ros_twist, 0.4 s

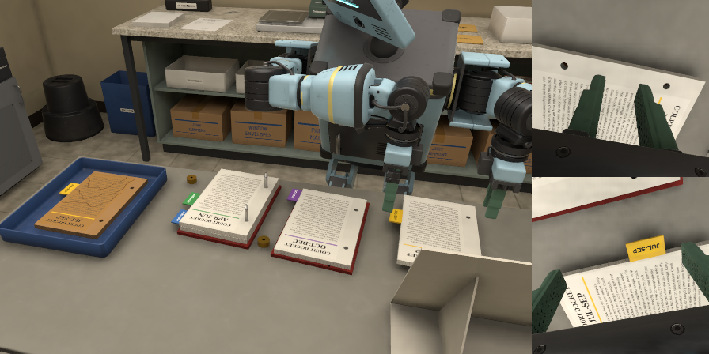R 460 75 111, 0 -1 -100, -100 2 0, 109. L 459 271 110, 0 0 -100, 100 -1 0, 29. Base. Camera 1276 66 632, -80 -27 -53, -31 95 -1

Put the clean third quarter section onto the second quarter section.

right_twist: {linear: {x: 0.000, y: 0.000, z: 0.000}, angular: {x: 0.00, y: 0.00, z: 0.00}}
right_gripper: {position: 0.109}
left_twist: {linear: {x: 0.000, y: 0.000, z: 0.000}, angular: {x: 0.00, y: 0.00, z: 0.00}}
left_gripper: {position: 0.029}
cmd_vel: {linear: {x: -0.004, y: 0.024}, angular: {z: 0.000}}
